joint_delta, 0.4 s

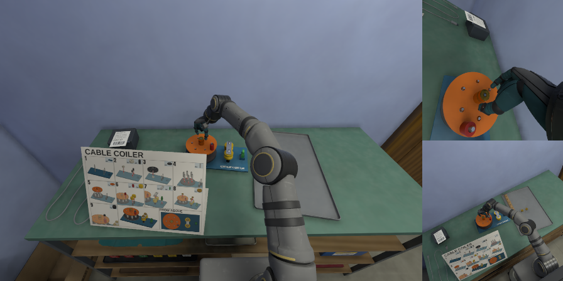R joints 6 57 42 48 -19 55 -24, 636 190 147, -9 -2 -100, 72 69 -7, 27, tips 13 12 105, 12 66 105, 5 37 62. Torso joints 516. Base. Camera 24 157 675, 74 -1 -68, -2 -100 0

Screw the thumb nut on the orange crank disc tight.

R532550566480521510302499t500500500i501499500m500500500 B500500500
